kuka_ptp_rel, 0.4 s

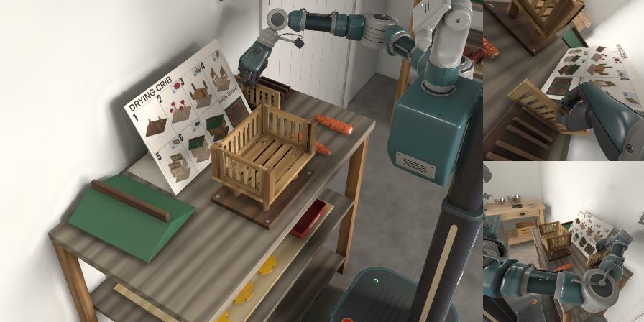R joints 81 34 -77 66 108 -68 -69, 662 -90 930, 20 0 -98, -2 100 0, 4, tips 16 39 124, 22 58 124, 4 58 122, -10 40 66, -22 39 60. Torso joints 643. Base. Camera -251 1228 2063, 43 -59 -68, -81 -58 -2

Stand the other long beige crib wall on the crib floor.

PTP_REL {A1 7.89, A2 3.94, A3 -1.57, A4 10.98, A5 -2.08, A6 0.40, A7 17.13}
GRIP(0.0)
